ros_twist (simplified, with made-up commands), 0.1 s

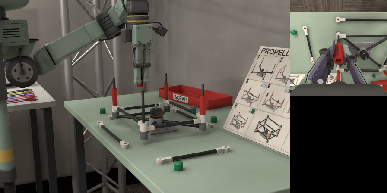R 413 -453 206, 0 0 -100, 22 98 0, 16. Base. Camera -239 -1395 389, 57 80 -21, 81 -58 -3

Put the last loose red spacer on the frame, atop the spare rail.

twist: {linear: {x: 0.017, y: -0.007, z: -0.024}, angular: {x: 0.00, y: 0.00, z: 0.00}}
gripper: {position: 0.000}
cmd_vel: {linear: {x: 0.000, y: 0.000}, angular: {z: 0.00}}
